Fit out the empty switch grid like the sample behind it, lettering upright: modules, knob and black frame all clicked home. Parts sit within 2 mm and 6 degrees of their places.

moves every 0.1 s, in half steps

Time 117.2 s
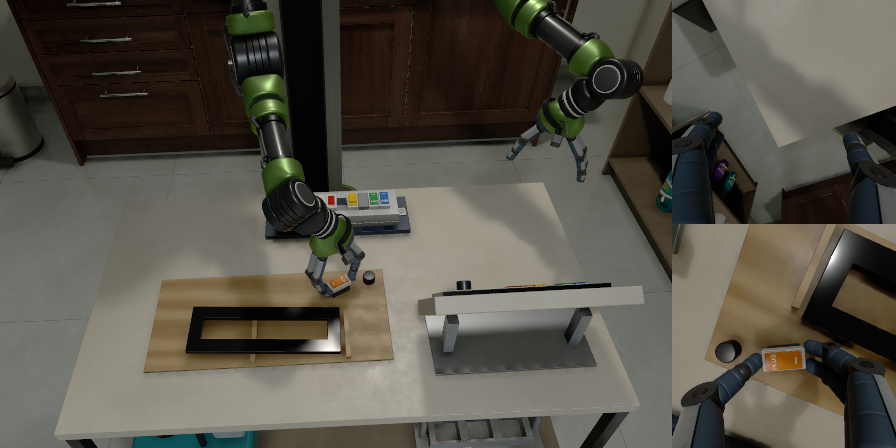C546 R500735431510598485414500448043t500469646i512529647m488530647e460655511 L612705485500600500410500544126t500575645i512426647m488426647e583626548

Rt500514496i500491498m500489498
Rt500523492i500484495m500483495
Rt500524492i500482495m500481495
R500494503i500481495m500480494
R500476503
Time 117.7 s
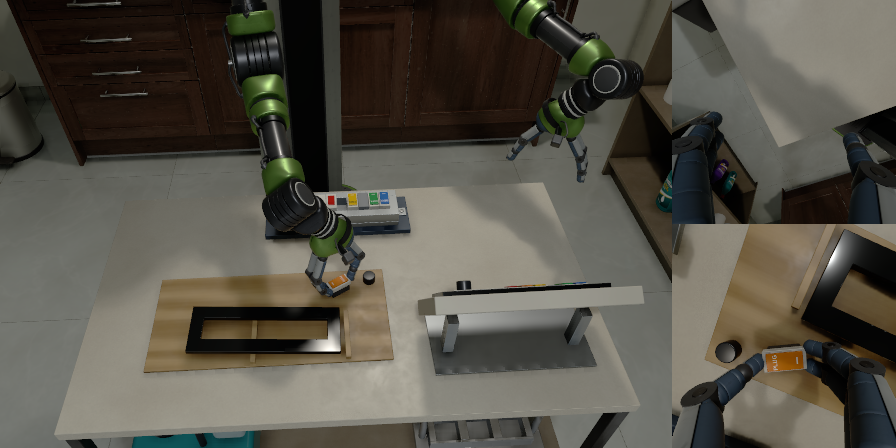C546 R500735431510598485414500448040t500472644i512529646m488529647e460655511 L612705484500600500410500544126t500575645i512426647m488426647e583626548

R499454506496496501500
R501436512478484501500
R501430522457470502500
R500438534441450504500
R499448543435434510500
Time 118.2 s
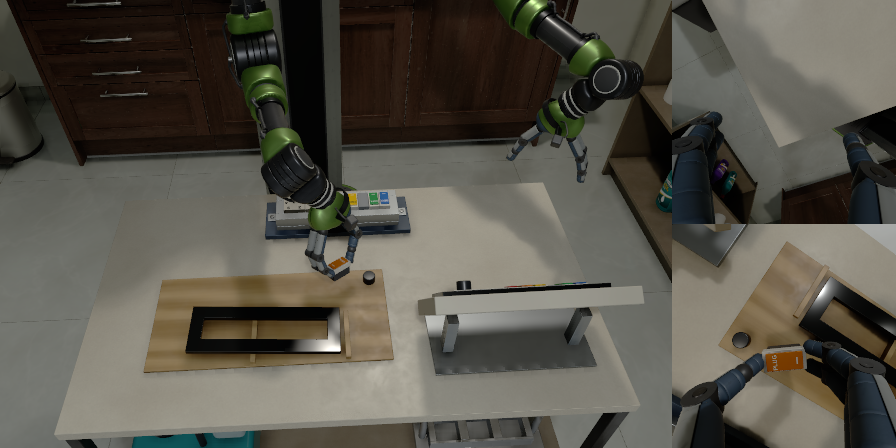C546 R500722434514592463427485434040t500472644i512529646m488529646e458660524 L612705484500600500410500544126t500575645i512426647m488426647e583626548

R501460549441418518500
R502470550451410528500
R503478552465406538500
R502482550474406546500
R503486552480408551500
